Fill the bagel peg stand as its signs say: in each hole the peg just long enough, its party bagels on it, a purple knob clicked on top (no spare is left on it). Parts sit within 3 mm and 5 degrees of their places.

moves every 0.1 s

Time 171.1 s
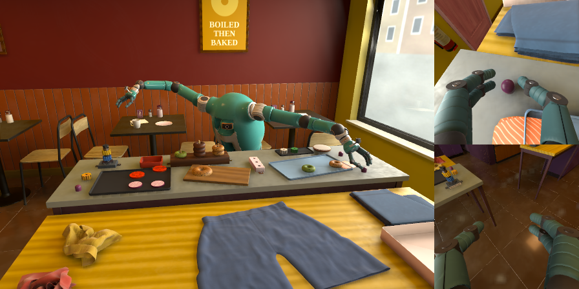C519 R320612788457557430415500552079t500452646i512547647m488548647e412588862 L694656606546565440412525459038t500528646i512473647m488473647e644625712

L500512500e499509501
L500510500e500504500
Le500501500
hold
L500500500
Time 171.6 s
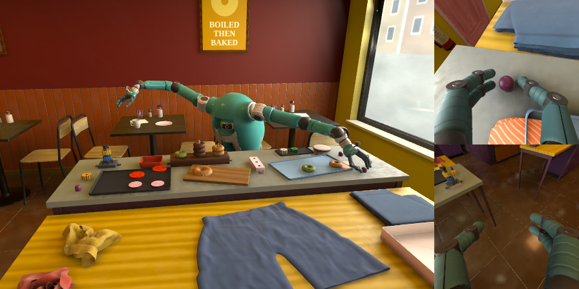C519 R320612788457557430415500552079t500452646i512547647m488548647e412588862 L694660606546565440412525459038t500528646i512473647m488473647e644627712

Lt500496500i500505500m500505500
Lt500495500
Lt500495500i500506500m500506500
Lt500495500i500506500m500506500
Lt500495500i500505500m500505500
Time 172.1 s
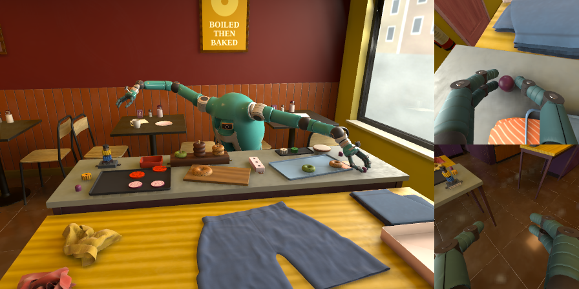C519 R320612788457557430415500552079t500452646i512547647m488548647e412588862 L694661606546565440412525459026t500522646i512479647m488479647e644628712

Lt500497499i500503499m500503499
Lt500494498i500504498m500505498
Lt500491497i500506498m500508497
hold
Lt500492497i500504499m500509497
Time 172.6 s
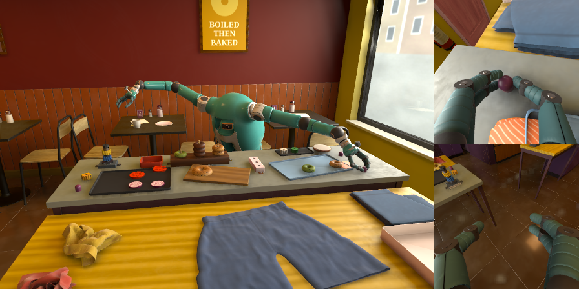C519 R320612788457557430415500552079t500452646i512547647m488548647e412588862 L694661606546565440412525459018t500518645i512486645m488481647e644628712

Li500503499m500510497
hold
Lt500493498
L500498500
L499491500
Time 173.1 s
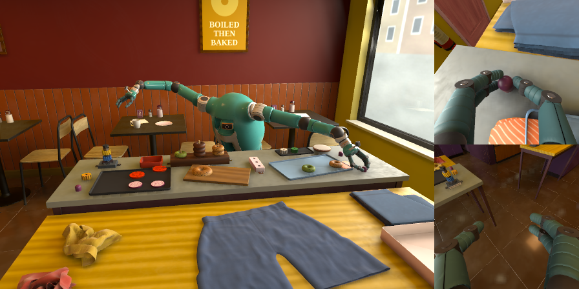C519 R320612788457557430415500552079t500452646i512547647m488548647e412588862 L694660606546565440412525459017t500518645i512487645m488481647e644627712

L497483500i500501500m500509497
L488475502500502500500t500494498
L478470505500505500500
L467473507500508500500m500508498e509496517
L458479508500510500500e508502518
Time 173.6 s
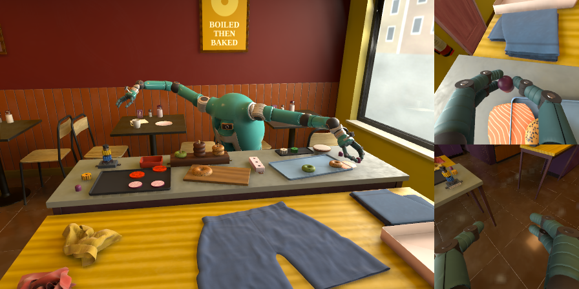C519 R320613788457558430415500552079t500452646i512547647m488548647e412588862 L682647608541565436409525467018t500518645i512487645m488481647e647623717

L452485509500511500500t500495499
L449489509500511500500i500501500
L447494510500512500500
L446494509500513500500t500496498i500500499m500506498
L447495509501512501500t500496499i500499500
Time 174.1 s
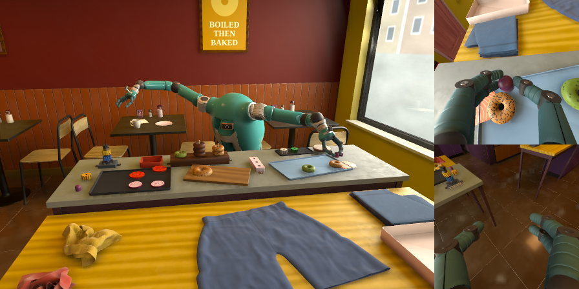C519 R320612788457557430415500552079t500452646i512547647m488548647e412588862 L654642613527564428404526487018t500519645i512486645m488481647e650625726

L447495510501512501500t500497499m500505499
L446495510500512500500t500496499m500507498
L446495509500512500500i500501500
L447495509500512500500
L446494509500513501500
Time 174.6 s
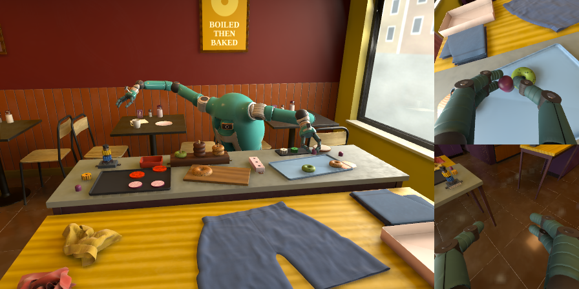C519 R320612788457557430415500552079t500452646i512547647m488548647e412588862 L624639619510564424404526509018t500519645i512486645m488481647e650625727

L446494509500513501500
L447495509501512500500
L447495510501512500500m500506498
L446495509500512500500i500499500
L446495509500512501500
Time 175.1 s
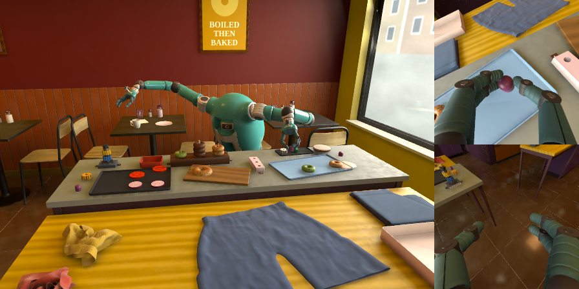C519 R320612788457557430415500552079t500452646i512547647m488548647e412588862 L595636624493565424408526530018t500519645i512486645m488481647e648622721

L446494509500513501500t500497499
L447494510500513500500
L446495510500512500500
L446495509500512500500t500495498i500501500m500507498
L446494509500512500500
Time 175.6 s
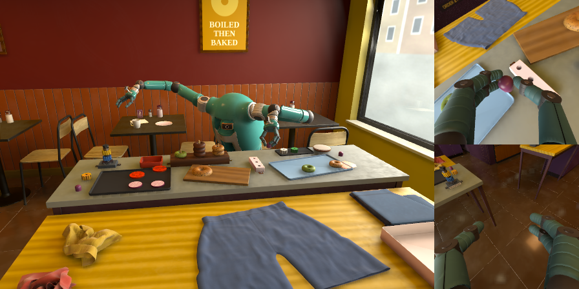C519 R320612788457557430415500552079t500452646i512547647m488548647e412588862 L565633629476565428417526550018t500519645i512486645m488481647e643615709

L446494509500512500500
L446494509500512501500i500501500
L446495509500513501500
L446495509500513500500
L446496509500512500500
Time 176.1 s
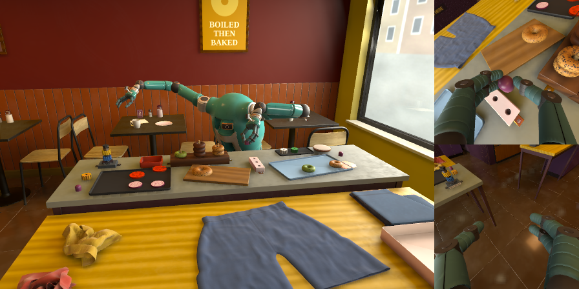C519 R320612788457557430415500552079t500452646i512547647m488548647e412588862 L536630635461565435431526567018t500519645i512486645m488481647e631603696

L447497510500512501500
L451499509500511501500
L457500508500510500500
L467501506500508500500
L479503503500505500500
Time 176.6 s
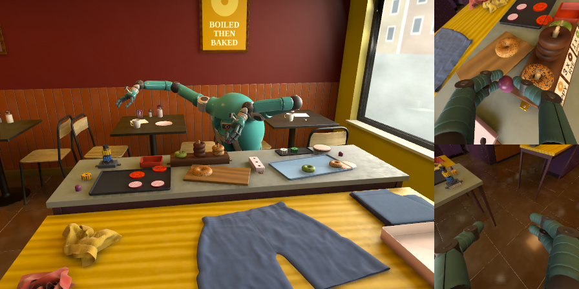C519 R320612788457557430415500552079t500452646i512547647m488548647e412588862 L513630639450565443443525578018t500519645i512486645m488481647e616588688

L491502501
L497500501500501501500
L500500500
hold
hold
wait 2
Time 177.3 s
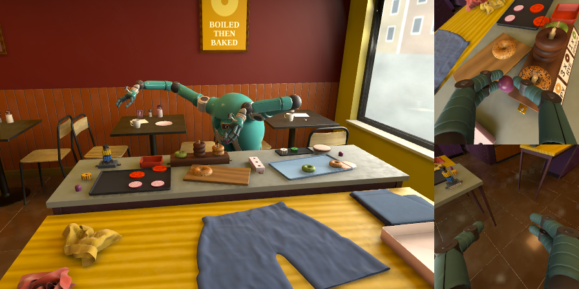C519 R320612788457557430415500552079t500452646i512547647m488548647e412588862 L512631639449565444444525579018t500519645i512486645m488481647e614587688

L494500505
L487501509
L481502511
L479503513
L479503513e479490494
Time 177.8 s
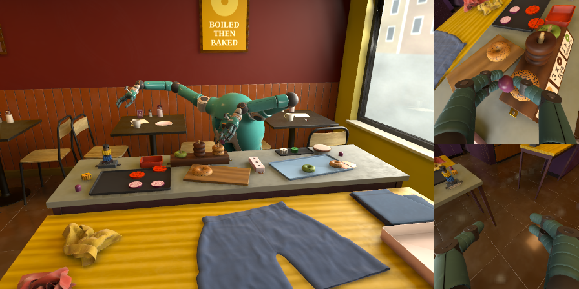C519 R320612788457557430415500552079t500452646i512547647m488548647e412588862 L505631643449565443444525579018t500519645i512486645m488481647e608582686

L481503512
L489505507
L495506503
L499507501
L500507500
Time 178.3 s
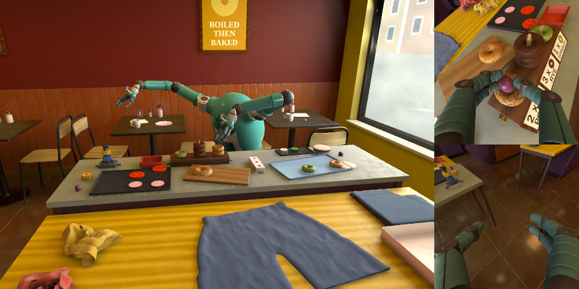C519 R320612788457557430415500552079t500452646i512547647m488548647e412587862 L499634647449565443444525579018t500519645i512486645m488481647e602580684

L500506500
L500505500
hold
hold
L500501500
hold
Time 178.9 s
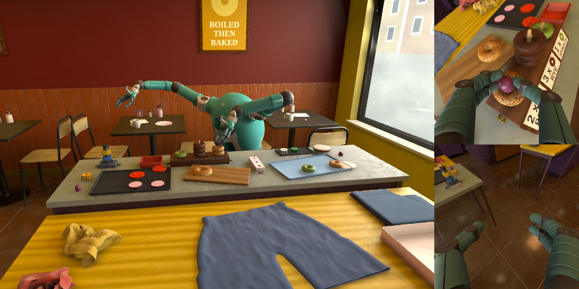C519 R320612788457557430415500552079t500452646i512547647m488548647e412587862 L499636647449564443444525579018t500519645i512486645m488481647e601580684

Lt500497499i500501499m500506498
Lt500499500i500501500m500502500
L500501499t500501500i500499500m500499500
Lt500502500i500497500m500498500
Lt500503500i500496500m500497500
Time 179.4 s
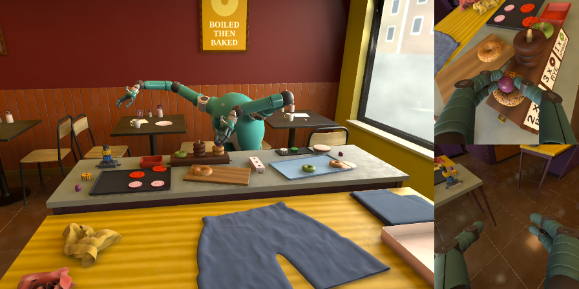C519 R320612788457557430415500552079t500452646i512547647m488548647e412588862 L499636647449564443444525579021t500520645i512485645m488479647e601580684

hold
hold
Li500496501
Lt500501500i500496501
hold
L500499500
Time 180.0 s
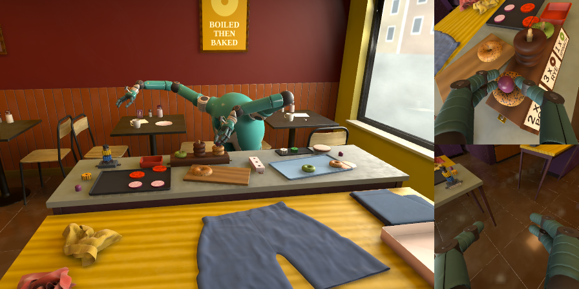C519 R320612788457557430415500552079t500452646i512547647m488548647e412588862 L499636647449565443444525579028t500523645i512479646m488477647e601580684

L501497500503500501500i500499500
L501495499505500503500m500500499
L501493498508500506500i500499500
L501490498511500508500
L502488498513500509500
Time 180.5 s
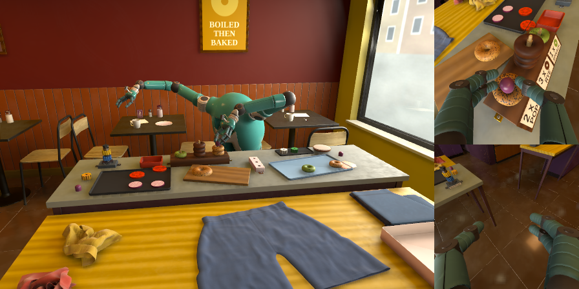C519 R320612788457557430415500552079t500452646i512547647m488548647e412588862 L499634646444567451443511581028t500523645i512478646m488477646e605582685

L503488497512500509500
L507491492508500506500
L511495488505500504500
L510501490
L506506494
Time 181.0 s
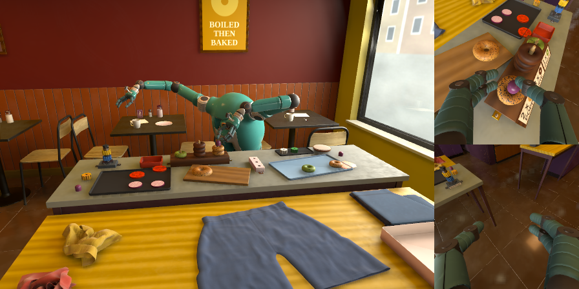C519 R320612788457557430415500552079t500452646i512547647m488548647e412588862 L503630642437567460442494582028t500523645i512478646m488477646e612585687

L502509498
L500509499
L500510500
L502512499
L503514499
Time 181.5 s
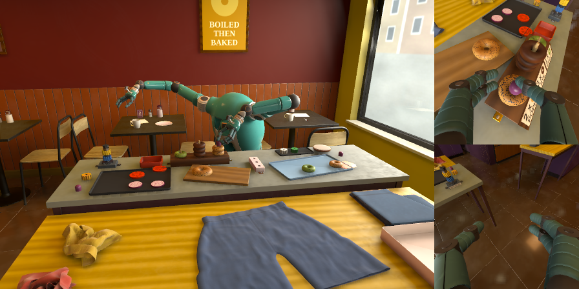C519 R320612789457557430415500552079t500452646i512547647m488548647e412587862 L503633642436565460443493582029t500524645i512478646m488477646e612586686

L503515499
L503515499
hold
Lt500499501
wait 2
L505516498t500499501
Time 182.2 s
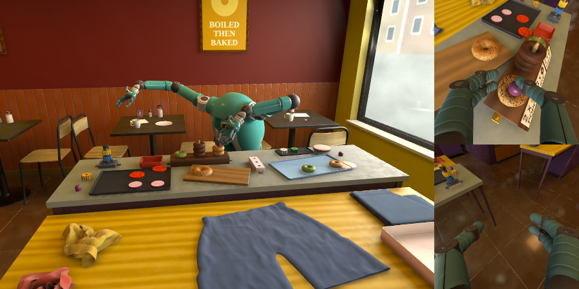C519 R320613789457557430415500552079t500452646i512547647m488548647e412587862 L503633642435565460443492582029t500524645i512478646m488477646e612586686

L505518498
L505520498t500498501
L505521498
L505521498
hold
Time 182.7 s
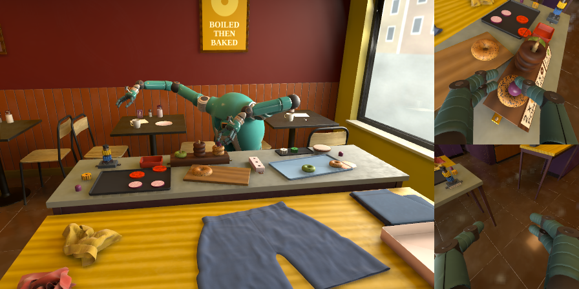C519 R320612789457557430415500552079t500452646i512547647m488548647e412587862 L503634642434564461443492582028t500523645i512478646m488477646e612586686

hold
L505512498t500505501i500495500m500496500
L505503498t500506501
L505492498t500506500
L507482500t500504500
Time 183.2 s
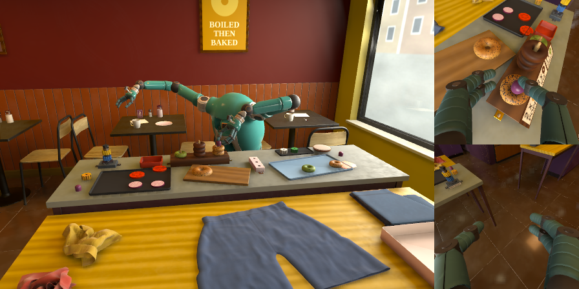C519 R320613788457557430415500552079t500452646i512547647m488548647e412588862 L505632641437567461442493581038t500529646i512473646m488474646e612586687

L518479503498499498500
L530484505498497498500t500499500
L539493505498496499500
L544499505498495499500
L548503506499495498500e535533521
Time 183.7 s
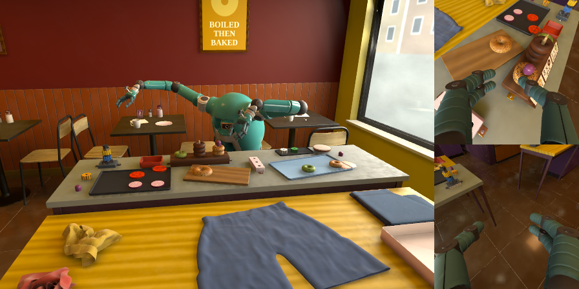C519 R320612788457557430415500552079t500452646i512547647m488548647e412588862 L523626644441566454437497578038t500529646i512473646m488473646e626597693

L551504507499495498500
L553506507498494497500
L553507507498494498500
L554508507498494498500
L555508507499494498500e522530538
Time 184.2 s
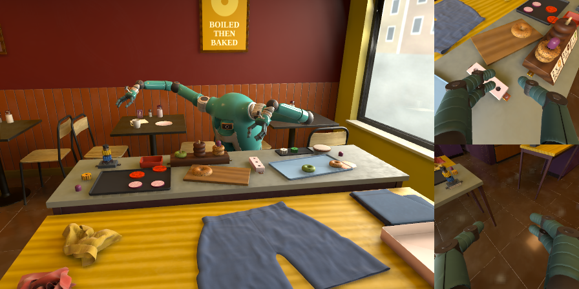C519 R320612788457557430415500552079t500452646i512547647m488548647e412588862 L552629647448566446429502570038t500528646i512473646m488473646e643617709

L554507508499493497500
L553507508498492497500
L554508507498491498500
L554508507499491498500
L554507507499490497500
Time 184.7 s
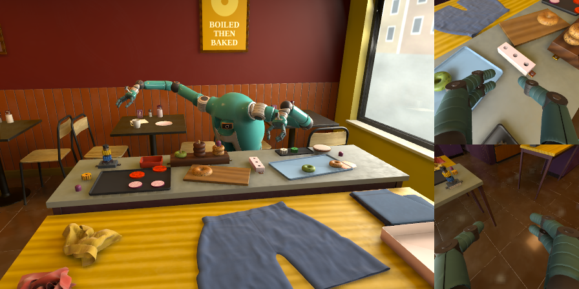C519 R320612788457557430415500552079t500452646i512547647m488548647e412587862 L582633651460566437419507558038t500528646i512473646m488473646e650631731

L554507507499489497500
L553507508499488497500
L553507508499487497500
L553507507499486497500
L553507507499485498500
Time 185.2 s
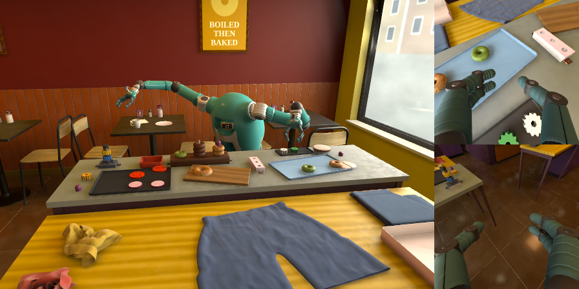C519 R320612788457557430415500552079t500452646i512547647m488548647e412587862 L611637655480566428408512538038t500528646i512473646m488473646e651639751

L553507507499484498500
L554507507499484497500
L553507507500483497500
L553507507500482497500
L553507507500481497500
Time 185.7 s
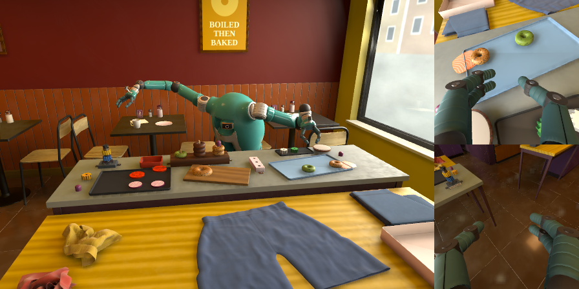C519 R320612788457557430415500552079t500452646i512547647m488548647e412587862 L638640658503566425402516511038t500528646i512473646m488473646e649641764

L553507507500481497500
L552508507500482497500
L552509506500482497500
L552511506501482497500
L551514506501483497500
